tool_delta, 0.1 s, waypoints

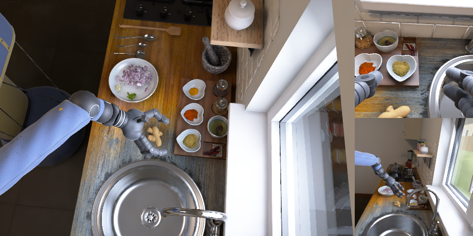R -31 1141 350, 73 67 -11, -14 -1 -99, 100, tips 0 -62 177, 15 60 178, -15 60 178. Base. Camera 2214, 2 94 35, 100 -2 0

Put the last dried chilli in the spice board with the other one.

done
